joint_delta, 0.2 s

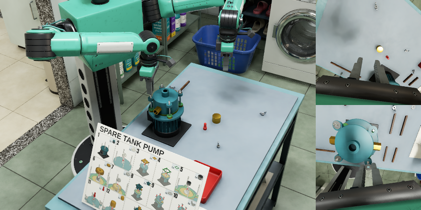R joints 118 23 -107 107 -67 79 35, 507 -40 242, 0 -1 -100, 67 -74 1, 16. L joints 108 53 -96 102 102 -96 -84, 574 293 260, 0 0 -100, 73 -69 0, 30. Torso joints 630. Base. Camera 1564 -676 1123, -67 42 -61, 56 83 -4

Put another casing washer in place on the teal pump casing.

R492499494505490491505493 B500500500
